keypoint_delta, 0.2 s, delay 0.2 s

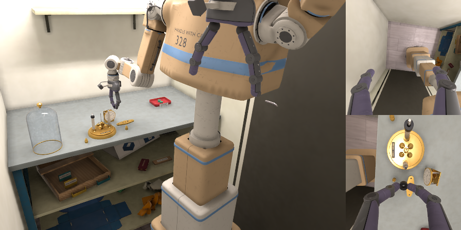R -294 564 1293, 0 100 0, -62 0 78, 14, tips 0 -15 146, 0 16 146. L 96 138 465, 0 100 0, -65 0 76, 126, tips 0 75 146, 0 -74 147. Base. Camera 1507, 2 43 90, 100 -4 0

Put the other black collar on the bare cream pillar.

R465492480492499510509499488t500512496i500482493 L500500500 B500500500
